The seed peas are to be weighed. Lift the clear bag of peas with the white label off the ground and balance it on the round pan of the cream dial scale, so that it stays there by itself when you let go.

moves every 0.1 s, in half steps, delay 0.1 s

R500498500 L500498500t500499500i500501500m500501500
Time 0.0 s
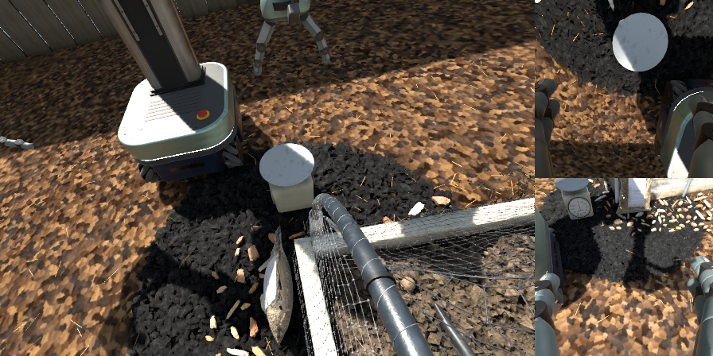C553 R318591346579557478478492403126t500425646i512574647m488574647e270526432 L504572377500600500401500489126t500575645i512426647m488426647e531486446

L500498497t500491500i500509500m500509500
L494498489t500488500i500512500m500512500
L484496476498500499500t500489500i500511500m500511500
L476496466t500492500i500511500m500511500
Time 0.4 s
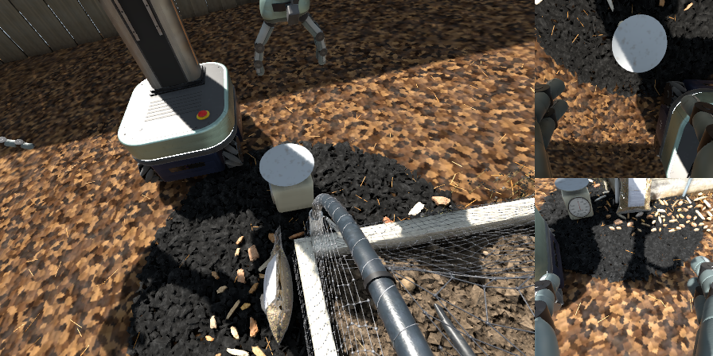C553 R318591345579557478478492403126t500425646i512574647m488574647e270526431 L503571375500600500401500489112t500565646i512436647m488436647e529496449

L474496459497502497500t500493500i500511500m500511500
L469494450495502496500t500494500i500511500m500511500
L460492436492504493500t500494500i500511500m500511500
L453492428491504492500t500494500i500511500m500511500
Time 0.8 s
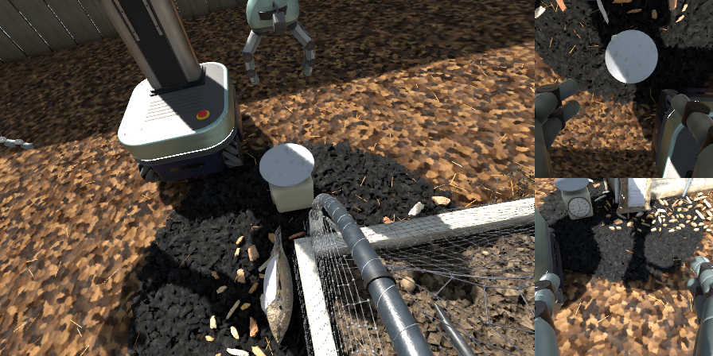C553 R318591345579557478478492403126t500425646i512574647m488574647e270526431 L497570365502600497400501491091t500557646i512448647m488448647e514526444

L447492420488506492500t500493500i500511500m500511500
L444492412485506490500t500492500i500504500m500504500
L443492404482508487500t500491500i500504500m500504500
L449490403483508486500t500491500
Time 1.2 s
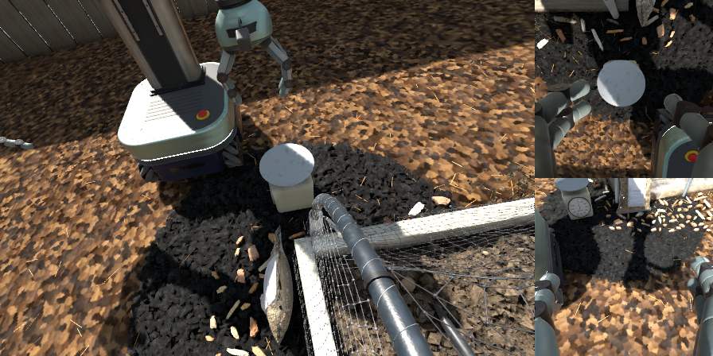C553 R318591345579557478478492403126t500425646i512574647m488574647e270526431 L486569347507599488400507495073t500549646i512458647m488458647e488545427

L458488401483508486500t500500499i500503500m500503500
L465490396482506487500t500491499i500512499m500512499
L475490394482506487500t500498500i500502500m500502500
L482490392482508487500t500486499i500508499m500508499
